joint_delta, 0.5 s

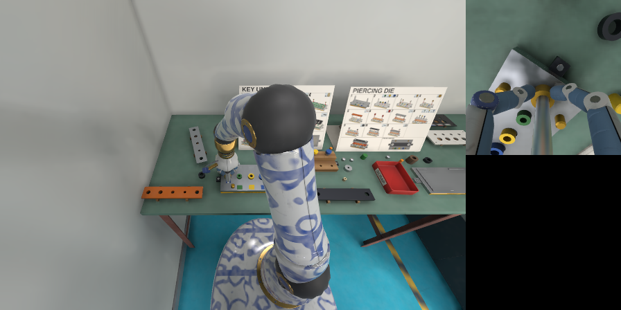R joints -36 23 -11 119 6 38 15, 410 174 42, 0 0 -100, 100 10 0, 22, tips 0 -20 145, 15 9 145, -17 9 145. Torso joints 520. Base. Camera 15 151 687, 61 0 -79, 0 -100 0

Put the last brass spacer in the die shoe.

R500500500500500499500506t500496500i502502501m497502501 B500500500
